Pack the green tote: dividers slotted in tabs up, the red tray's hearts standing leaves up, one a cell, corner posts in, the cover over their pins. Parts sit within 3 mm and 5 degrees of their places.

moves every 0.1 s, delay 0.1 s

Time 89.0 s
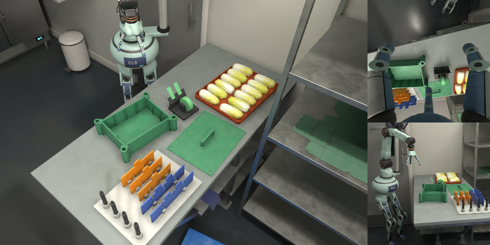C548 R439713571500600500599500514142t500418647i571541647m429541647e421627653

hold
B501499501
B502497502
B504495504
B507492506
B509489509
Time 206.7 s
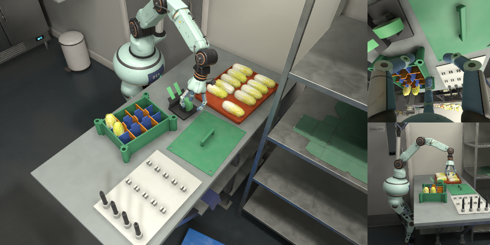C548 R513744500476596486500486401067t500459647i536521647m465520647e482655577

R549506515495502496500
R549507514495502496500
R550508514494502496500
R549509514494501496500
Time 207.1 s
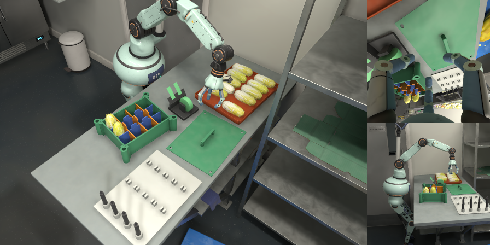C548 R535747506481596479496478403067t500459647i536521647m465520647e491659580

R549510515495501495500
R548512514495502496500
R549513514494502496500
R548515514494502496500
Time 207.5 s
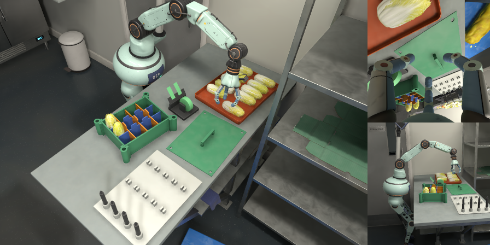C548 R553750512485595472492471405067t500459647i536521647m465520647e501666583

R546517514494502496500
R541522512495501496500
R535527511495501496500
R524527507496501497500
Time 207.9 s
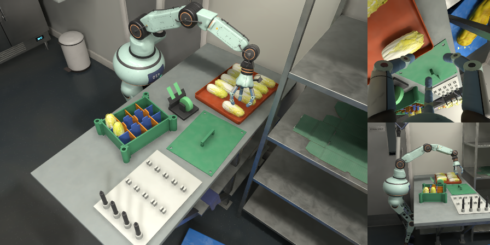C548 R576759518489593464487463408067t500459647i536521647m465520647e512678586

R513525504497501497500
R505517502
R500509501
hold
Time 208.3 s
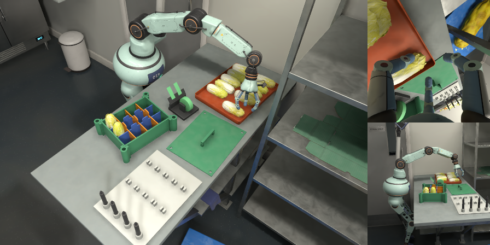C548 R583769520492591460484459410067t500459647i536521647m465520647e516685587

hold
R500500499
hold
hold
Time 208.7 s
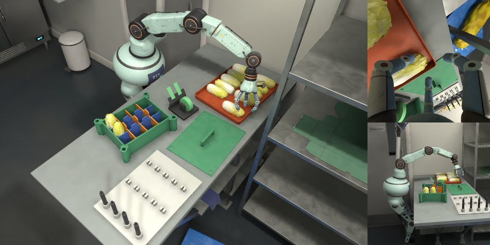C548 R583770520492591460485459410067t500459647i536521647m465520647e516685587

hold
R498503500500501500500
R496507500500502500500
R495512500500503500500
R494515500
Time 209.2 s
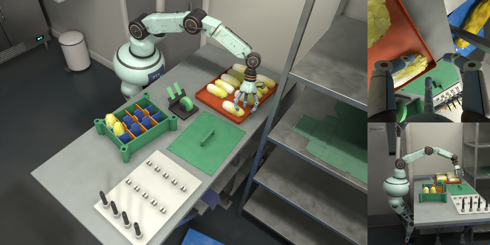C548 R582771520492591460483459410067t500459647i536521647m465520647e516685587

R494517499500502500500
R495515499500501500500t500506500i494497500m506497500
R497511500t500512500i489494500m511494500
R498505500t500512500i489494500
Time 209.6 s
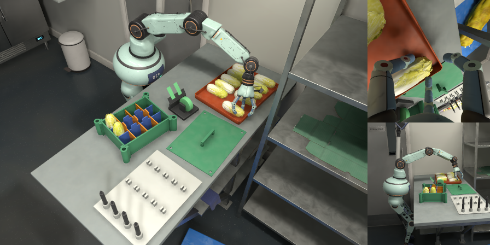C548 R579778520491591461481459411065t500460647i536520647m465520647e516687586

R499502500t500501499i498499499m503498499
Rt500502498i499499498m504495497
Rm504494497
Rt500507499i496498499m506492498
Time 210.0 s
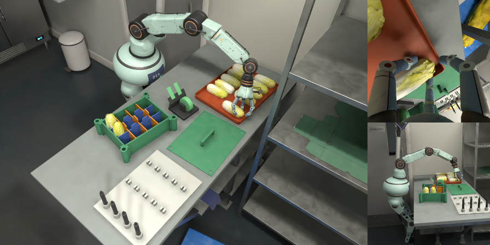C548 R579779520491591461481459411052t500465647i528516646m471519647e516687586

hold
hold
hold
hold
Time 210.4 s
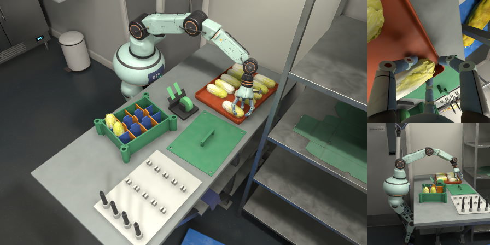C548 R579779520491591461481460411050t500466647i526515645m471519647e516687586

R500498501502500499500
R499494503504500498500
R498490505507500497500
R497487506510500497500
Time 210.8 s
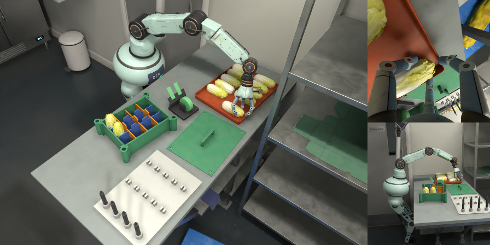C548 R579779520491592462480461410050t500466647i526515646m471519647e516686585

R494485505513501498500
R492484505515502498500
R490483505517502498500m505491498
R487484505517502499500
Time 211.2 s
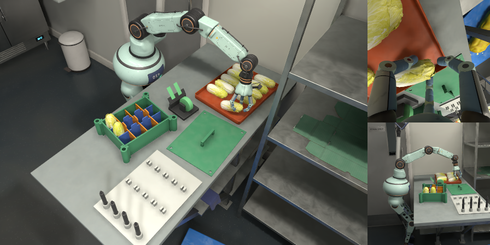C548 R577773523495597478478477405049t500466647i524514645m471519647e512682583

R485484507516502502500
R483484510515501504500
R482487513513501507500
R483488515511501509500
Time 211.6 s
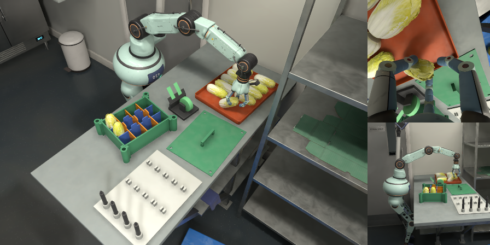C548 R570766527493600504476502403049t500466647i524514645m470518647e509683578

R486492514509500508500
R489495510506500506500
R494498506503500504500
R498499502
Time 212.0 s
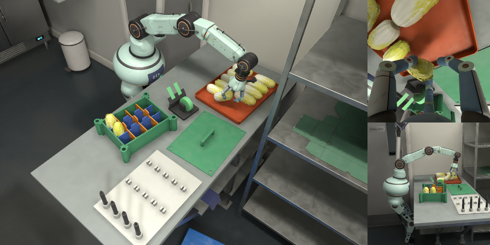C548 R564762533483597517474512404049t500466647i524514645m470518647e509684577

hold
hold
hold
hold
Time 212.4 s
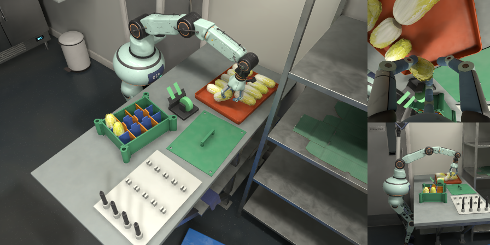C548 R563761534482597518474513404049t500466647i524514645m470518647e509685577

R499500500
hold
R499500500
hold
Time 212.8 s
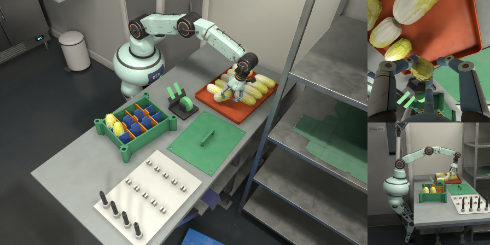C548 R563762534482597518474513404049t500466647i524514645m470518647e509684577

R500500500
hold
hold
Ri501500500m504493498
Rt500505498
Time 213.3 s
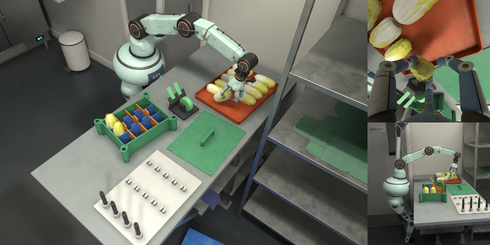C548 R563762534482597518474513404049t500466647i524514645m470518647e509684577

Rm504494499
hold
Rt500505499
hold
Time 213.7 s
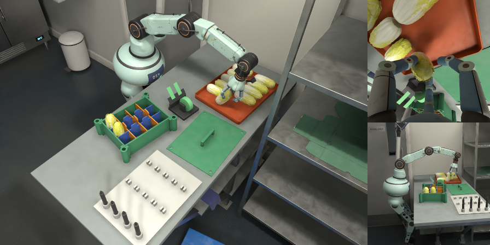C548 R563762534482597518474513404049t500466646i525514645m470519647e509684577

R499499501t500507498i497498499m509491497
R498498502498500498500t500510497i493496498m512488495
R496496505495500495500m512488495
R492494508493500492500t500510497
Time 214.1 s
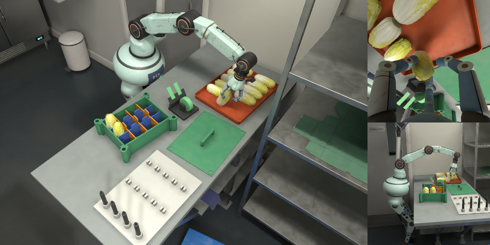C548 R563762534483597517474512404047t500466647i522513644m471519647e508682578

R490491509492500491500
R490486508492500492500
R492476505493501494500
R493465501496501496500m510487496
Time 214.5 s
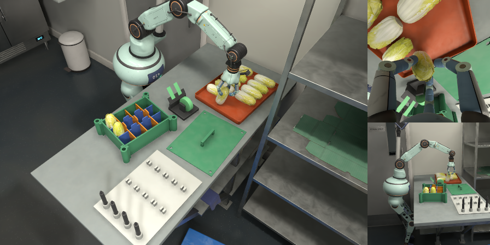C548 R559758537495600505475504403043t500467646i518510643m472519647e500663585

R490458496497502498500
R485454491497502498500
R479455488497503498500
R474459485498503499500
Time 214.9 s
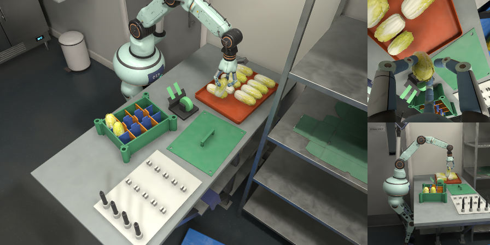C548 R554739535501600498472499404043t500466646i518510643m472519647e492652590

R470463482498502499500
R467466480497502498500m509486496
R464469478497503498500
R462472477497503499500
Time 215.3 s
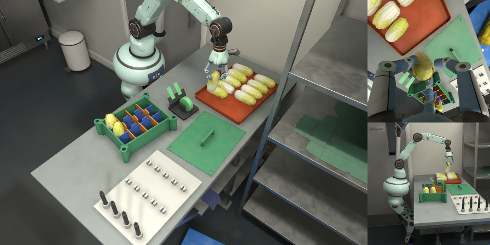C548 R540723527504600494468496405043t500466646i518510643m471518647e482644593

R461476476497503499500
R460478475497503499500
R459480475497502499500
R458482475497502498500
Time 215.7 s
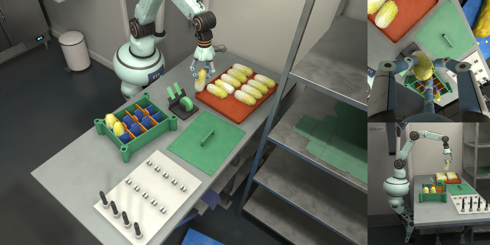C548 R523713516506599490464493407043t500466646i518510643m471518647e473639594

R458484475497503498500
R458486475497503499500
R458488475497502499500
R457489474497502499500
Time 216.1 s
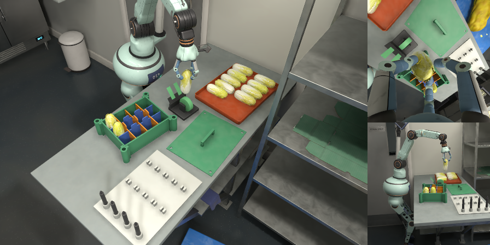C548 R505706505508599486461490409043t500466646i518510643m471518647e465637593

R457491474497503498500
R457493473497503498500
R456494473497503499500
R456496474497503499500
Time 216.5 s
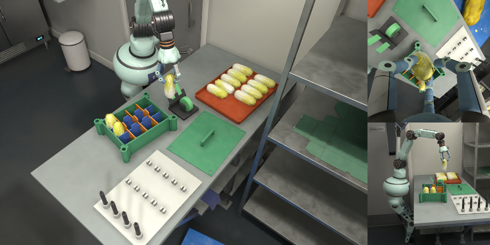C548 R487702493511598481457488411043t500466646i518510643m471518647e460637590

R456498474497503498500
R457500474497502499500
R456502473496502499500
R458505474496503498500
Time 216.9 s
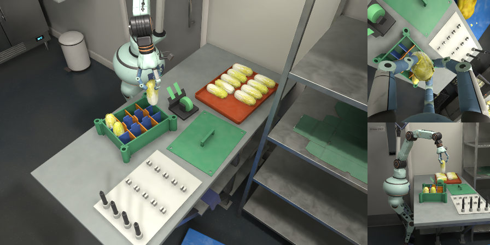C548 R468702482513596477453485413043t500466646i518510643m471518647e454640584

R458508474497503498500
R458512475497503499500
R459518476497503499500
R463523478497502498500
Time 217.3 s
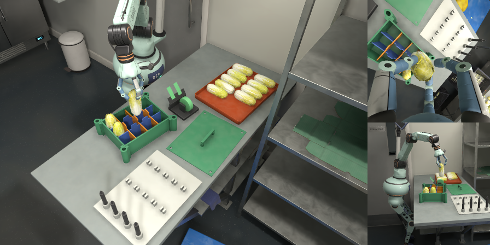C548 R449706470514595472449483416043t500466646i518510643m471518647e447644576

R469530481497502498500
R478536486497502499500
R486537492497502499500
R493532497
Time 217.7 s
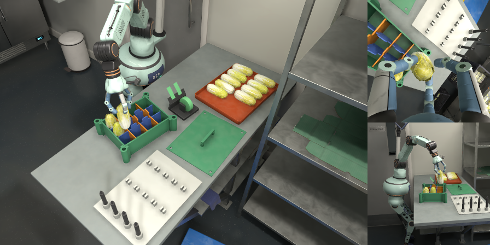C548 R437720463516593468446481418043t500466646i518510643m471518647e441650569

R498523500
R500514500
R501506500
hold
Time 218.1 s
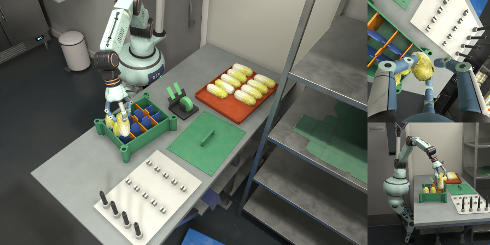C548 R436729462516593467446480418043t500466646i518510643m471518647e440652567

hold
hold
hold
hold
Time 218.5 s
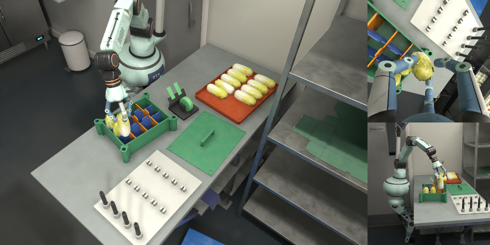C548 R437729462516593467446480418043t500466646i518510643m471518647e440652567

R500501500
R499502500501500500500
R499505501502500501500
R500507501503501501500
R501514501
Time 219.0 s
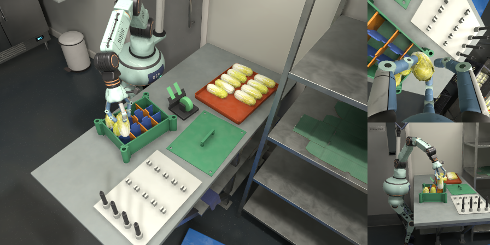C548 R436730462516593468446481418043t500466646i518510643m471518647e440652566

R500520500501500500500
R499524500
R499528500
R500529500
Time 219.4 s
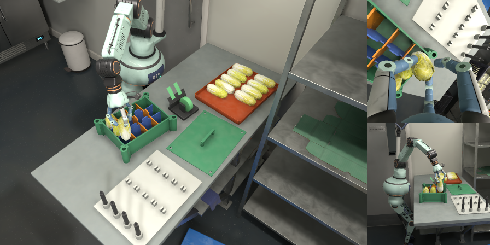C548 R436738463515594470445483418043t500466646i518510643m471518647e440655564

R500529500
R500528501
R500527501
R501520500
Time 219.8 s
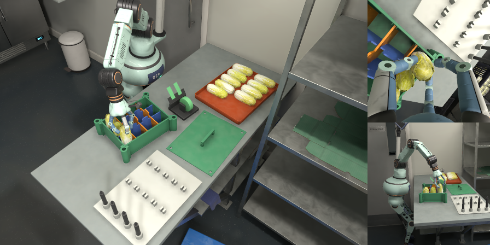C548 R436751463515594470445483418043t500466646i518510643m471518647e440659561

R500515500
R500509500
R500504500
hold
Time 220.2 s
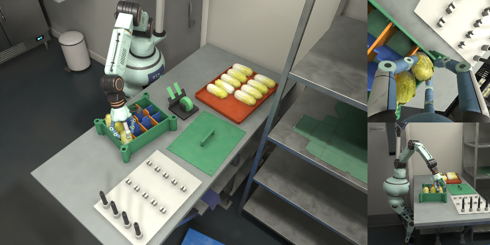C548 R436758463515594470445482418043t500467646i518510643m471518647e439661559

hold
R500502500t500505499m505493498
Rt500499500m500499500
Rt500498500i502501500m498501500
Rt500496500i504502500m496501500
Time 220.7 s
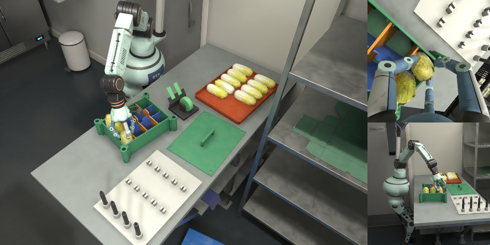C548 R436758463515594470445482418044t500466646i518510643m470519647e439661559

Rt500494500i511506502m495502500
Rt500494500i512507502m495501499
Rt500499500i510506502m498500499
Ri506504502m500499500
